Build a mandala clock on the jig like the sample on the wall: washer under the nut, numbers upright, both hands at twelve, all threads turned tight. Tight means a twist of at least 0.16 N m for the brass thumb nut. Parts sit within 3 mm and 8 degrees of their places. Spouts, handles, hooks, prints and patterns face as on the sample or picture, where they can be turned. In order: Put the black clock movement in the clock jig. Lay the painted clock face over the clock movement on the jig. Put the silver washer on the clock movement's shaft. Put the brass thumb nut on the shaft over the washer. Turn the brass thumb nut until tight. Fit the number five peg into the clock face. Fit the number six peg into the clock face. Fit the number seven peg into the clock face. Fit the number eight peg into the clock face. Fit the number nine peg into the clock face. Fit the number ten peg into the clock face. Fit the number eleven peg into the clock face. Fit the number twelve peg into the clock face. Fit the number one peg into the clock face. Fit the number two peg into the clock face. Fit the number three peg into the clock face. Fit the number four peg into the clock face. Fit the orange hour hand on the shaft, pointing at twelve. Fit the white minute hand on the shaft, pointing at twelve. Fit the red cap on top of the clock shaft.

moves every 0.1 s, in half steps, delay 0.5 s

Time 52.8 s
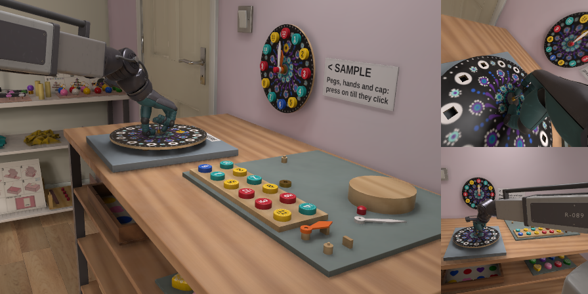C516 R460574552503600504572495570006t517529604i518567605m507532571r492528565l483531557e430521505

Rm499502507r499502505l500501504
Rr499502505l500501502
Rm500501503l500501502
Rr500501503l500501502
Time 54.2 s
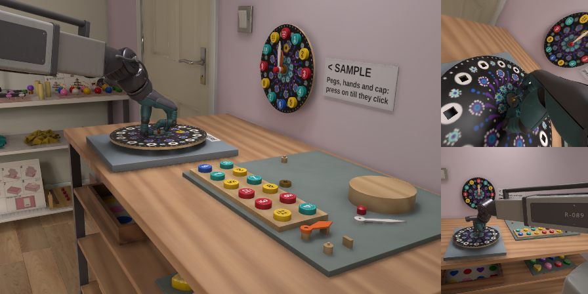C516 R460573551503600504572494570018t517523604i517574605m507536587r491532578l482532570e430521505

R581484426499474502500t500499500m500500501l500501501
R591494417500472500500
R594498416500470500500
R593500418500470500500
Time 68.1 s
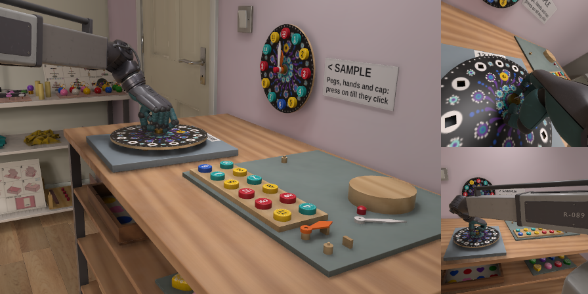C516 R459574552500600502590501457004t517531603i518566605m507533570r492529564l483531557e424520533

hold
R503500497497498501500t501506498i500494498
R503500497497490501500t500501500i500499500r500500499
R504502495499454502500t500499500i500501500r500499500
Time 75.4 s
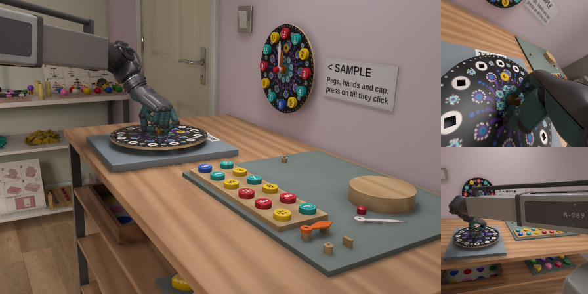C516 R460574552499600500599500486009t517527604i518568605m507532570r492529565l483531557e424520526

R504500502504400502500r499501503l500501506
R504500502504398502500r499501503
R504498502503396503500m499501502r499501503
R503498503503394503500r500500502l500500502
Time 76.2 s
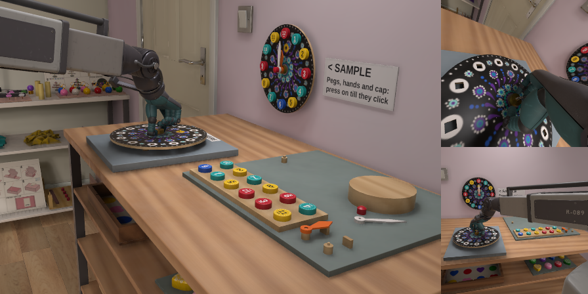C516 R460574552501600499529501596012t517525604i517570605m507535583r492530574l482531566e443520504

R502498501498394504500m500501502r500500501
R502500501498394504500
R502500501499398502500t500501500i500499500l501500501
R502498501499426502500t501505500i501495500
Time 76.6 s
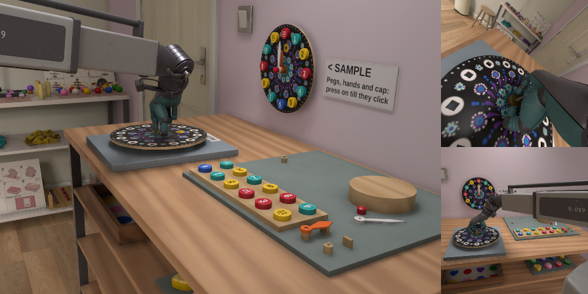C516 R460574553501600500455501589013t517525604i517570605m506535584r491531576l482531568e461521510

R500496500498458504500
R501498498i500495500
Rt500499500i500499500
R503500499498500499500t500501498i501496498m500500499r500500498
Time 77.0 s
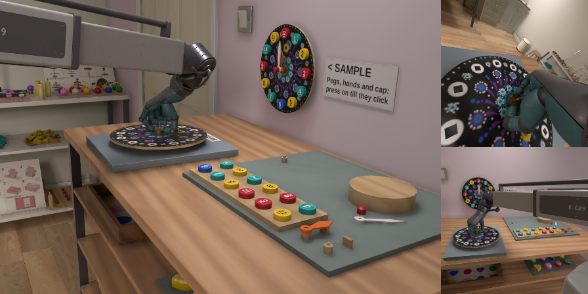C516 R460574553501600500406501533013t517525604i517570605m506536586r491531578l482532570e472521527

Rt500505497i501493496m500498496r500499496l501499497
Rt501508496i502490495l502499496
Rm500498496r500499496
R500498500500506500500t501510497i502490496m500498496r500499496l502500496
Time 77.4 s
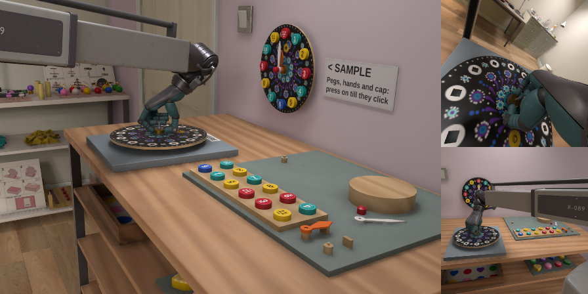C516 R460574553500600500400500497008t518529605i518567606m506536586r491531578l482532570e474521537

R501498498500518500500m500498496r500499496l501499496
R503500499500550500500m500499496r500499496l501499496
R503500499500582500500i501490495m500499496r500499496l501499496
R503500497502600501500m501499496r500499496
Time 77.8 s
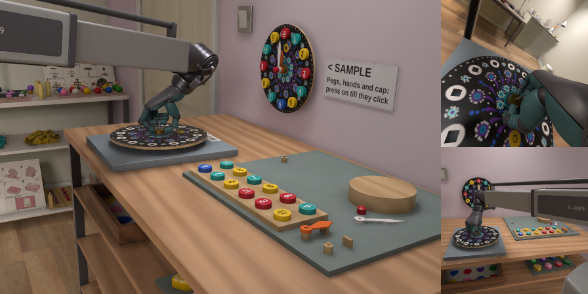C516 R460574553500600500400500497006t518529603i518565605m506535583r492530575l483531567e474521537

R503500497503604499500m501499496r500499496
R502500496501606498500t501509496m500499496r500499496l500501498
R502502496500606500500
R502502496500604500500i502491496m500500497r500500497
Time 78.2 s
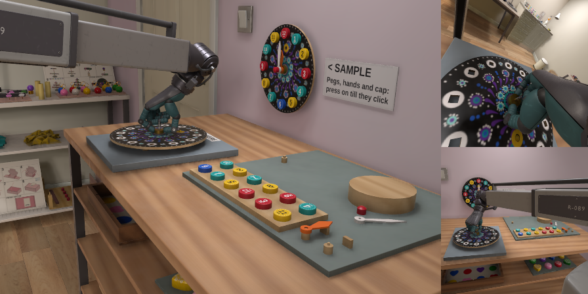C516 R460574553500600499401500514004t517530604i519565605m506533579r492529572l484530563e474521533

R502502496501604498500r500500497l500501499
R502502496501606498500
R502502496501606498500t502508497m500501498
R502502496500604496500
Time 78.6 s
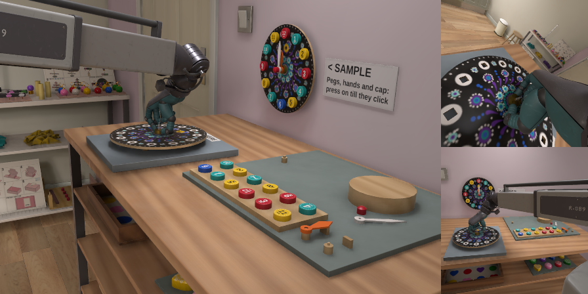C516 R460574553500600499437501578004t517530604i518565605m507532574r492528568l484530559e466521514

R502502496500602496500r500501498
R501502498499602497500
R501502498499602497500
R501502498500606496500
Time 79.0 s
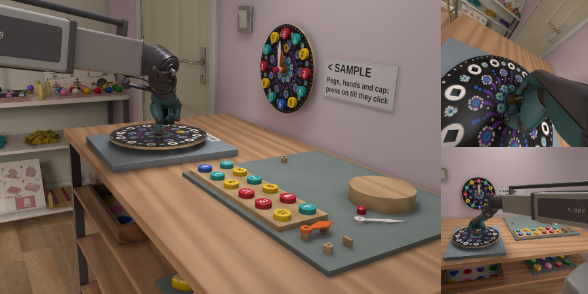C516 R460574552499600499509501600004t517530604i519565605m507532571r492528565l483531557e449520504

R501502498498606495500
R501502498497606497500
R500502500496606498500
R502502501498606499500
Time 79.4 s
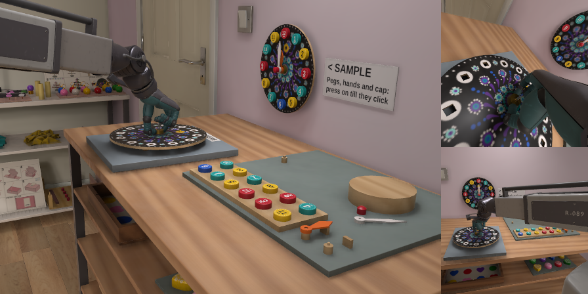C516 R460574552498600500574501567004t518530604i519565605m507532570r492528564l483531556e432520508

R502500501496606498500
R500500500496606500500
R500502500496604500500
R502500501497570501500
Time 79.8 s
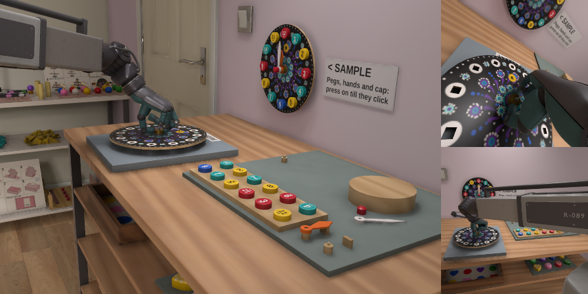C516 R459574552499600501600501497004t518530604i519565605m507532570r492529564l483531556e424520525

R503500499497530501500
hold
hold
R503500499498498499500t501507497i500493496
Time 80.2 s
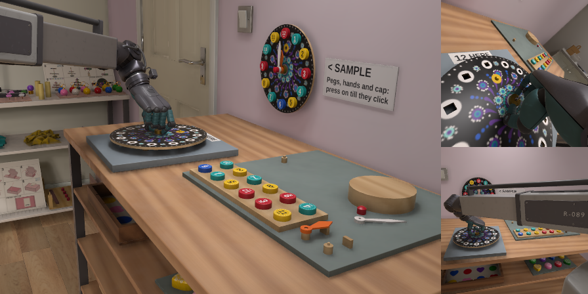C516 R459574552500600501570501428004t518530604i519565605m507532570r492529564l483531556e429521545

R502500496500488500500t500503499i500497499
R502500496500454500500t500499500i501500500r500500501
R503500497500416500500i501501500r500500501
R503500497500396500500r500500499
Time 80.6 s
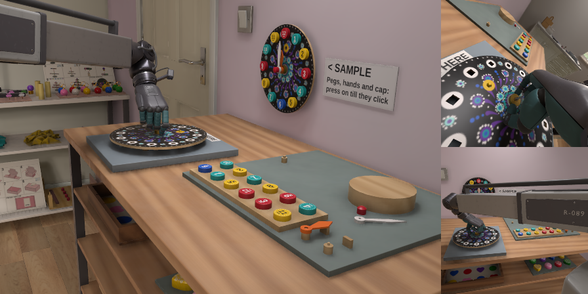C516 R459574552500600501544500410004t518530604i519565605m507532570r492529564l483531556e435521552

R503500497500390500500t500499500i500501500r500500499
R503500497500390500500t499497500i499502500
R503500499502390501500t499496500i499504500
R503500499502392501500t499496500i500503500
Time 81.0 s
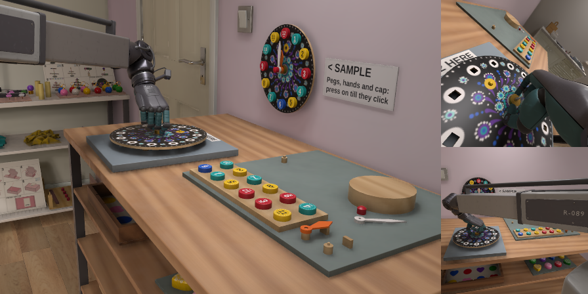C516 R459574552500600500556500417005t518529604i518565605m507532570r492529564l483531556e432521549

R503500499502392501500t500498500
R504500502504390502500t500501500
R504500502504390502500t500501500
R504500502504394502500
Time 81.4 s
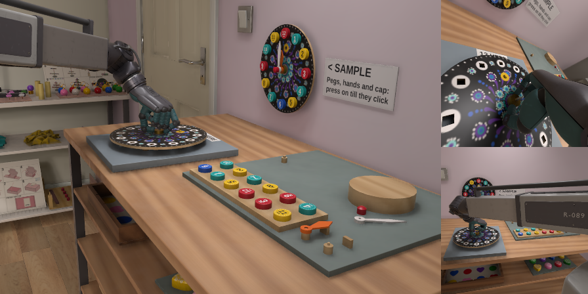C516 R460574552500600499598500479008t518527604i519567605m507532570r493528565l483531557e424521531

R504500502504396502500
R504500502504394502500
R504500502504392502500i499501501
R503500503503390503500
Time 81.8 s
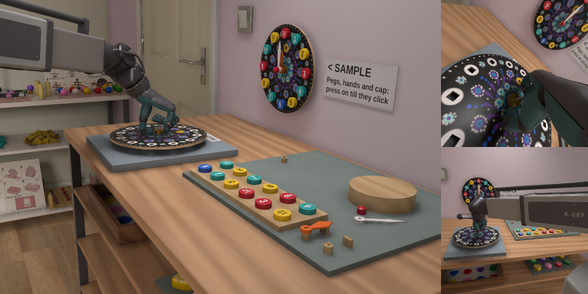C516 R460574552499600499584501555012t517524604i518570605m507532570r493528565l483531557e429520512

R503500503501394503500t500502500i499499501m499504517r499503513l499501513
R504498502501422503500t500505500i500496500l499501514
R502498501501458503500i500495500
R503500499501490503500t500504499i500495499
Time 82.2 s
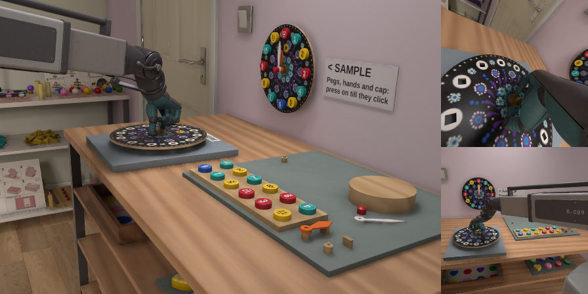C516 R460574552500600499523501597012t517525604i519570605m507532570r493528565l483531557e444520504

R503500499499512502500t500500499i500499499
R501500498500550500500t500501498i501497498m500500499r500499499l501500500
R502500496498586499500t501505497i502493496m500498496r500499496l501500497
R502500494498604499500t501509497i502490496l502499496
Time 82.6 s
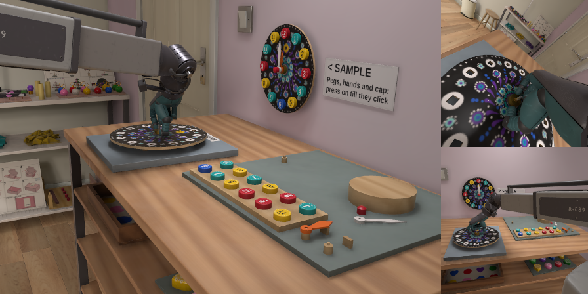C516 R460574553501600500455501589011t517526604i518569606m506535582r492530575l482531566e461521510

R502500496501608498500t501508498i501491496m500498496r500499496
R502500496502608496500t501509497i501490496m500498496r500499496l502499496
R500500496500606496500m500499496r500499496l501499496
R499500497499606497500m500499496r500499496l501499496
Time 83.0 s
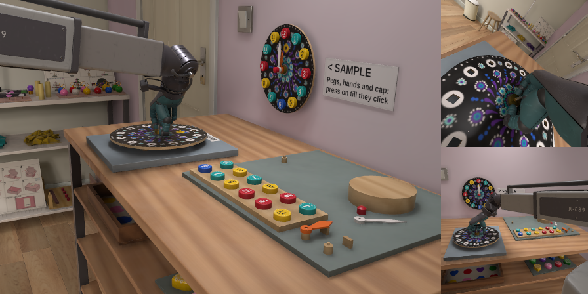C516 R460574553500600500464500593008t517528604i518566605m506536586r492531578l482532570e459521508

R501500498499608497500m501499496r500499496l501499496
R501500498500608496500m501499496r500499496
R501500498500610496500m500499496r500499496l500500498
R501500498499610497500m500499496r500499496
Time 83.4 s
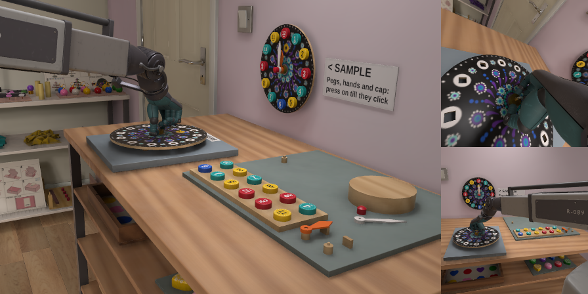C516 R460574552499600499539501592005t518529604i518565604m506534581r492530574l483531566e441520504

R502500501497610497500
R502500501496610498500m500500497r500500496l500501499
R502500501498608499500
R502500501498608499500
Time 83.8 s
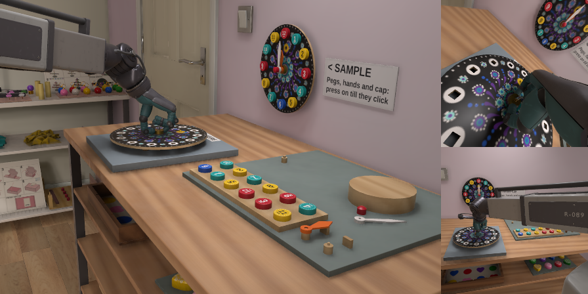C516 R460574552499600500592501539004t518530604i518565605m507533576r492529570l484529560e427520515

R502500501496606498500m500501498r500500497l501501499
R503500499496574500500
R503500499497532501500
hold
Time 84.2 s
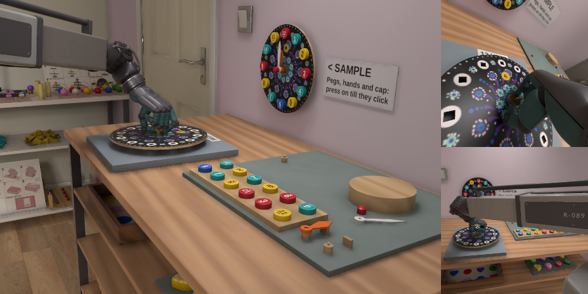C516 R459574552500600501588501453004t518530604i518565605m507532572r492528566l483530558e426521540

hold
R502500496499498502500t500507497i501491496
R502500496499490502500t500503499i501496499r500500499
R503500497500454500500t499500500i500501500r500500501
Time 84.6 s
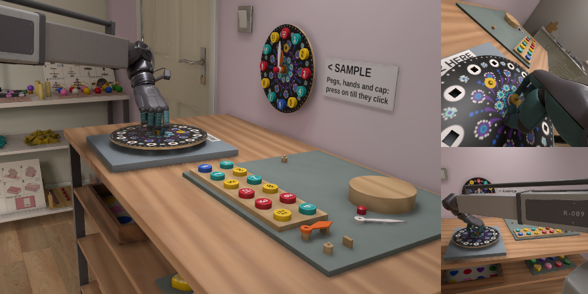C516 R459574552501600500547500412004t518530604i518565605m507533570r492528564l483531557e434521551

R503500497500416500500t500499500r499500500
R502502494500396500500i500501500r500500499
R503502497500392500500t500498500i500501500r500500499
R503502497500390500500t499497500i500503500
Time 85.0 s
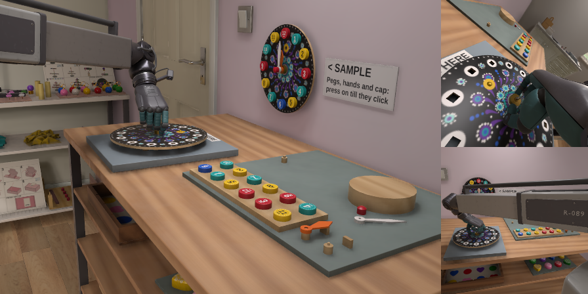C516 R459574552500600500544500410005t518529604i518565605m507533570r492528564l483531556e435521552

R503502497502390501500t498496501i499504500
R503502499502392501500t498496500
R504502502502392501500i500503501
R504502502502390501500t500500499i500503501
